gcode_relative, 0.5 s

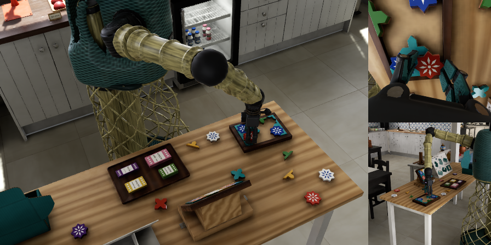R 620 -174 835, 0 0 -100, 23 -97 0, 63. Base. Camera 757 -1415 2134, -25 67 -70, 95 29 -6

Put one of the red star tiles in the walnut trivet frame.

G91 G1 X0.4 Y-0.7 Z-11.4 A0.0 B0.0 C0.0 S52.7
